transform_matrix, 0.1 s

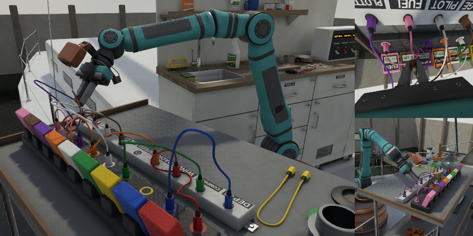R 740 -546 146, 73 -4 -69, 6 100 1, 16. Camera 1389 131 436, -83 -42 -37, -46 89 0
matrix: -0.685 0.062 0.726 0.740 0.048 0.998 -0.040 -0.546 -0.727 0.008 -0.687 0.146; gripper: 0.016

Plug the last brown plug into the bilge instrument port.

matrix: -0.660 0.053 0.749 0.783 0.035 0.999 -0.040 -0.562 -0.750 0.000 -0.661 0.105; gripper: 0.001
